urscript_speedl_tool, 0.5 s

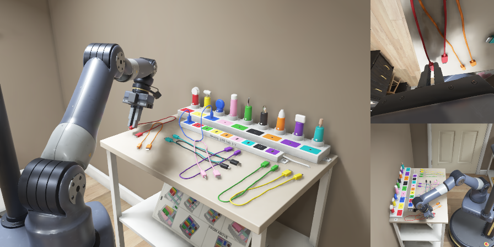R -200 445 1105, -23 88 -41, 87 -1 -49, 11. Base. Camera 481, 0 37 93, 100 0 0

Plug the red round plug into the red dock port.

speedl(in_tool([-0.004, 0.005, -0.044, 0.04, 0.14, 0.09]), a=5)
rq_move(255)
set_base([0.000, 0.000, 0.000])
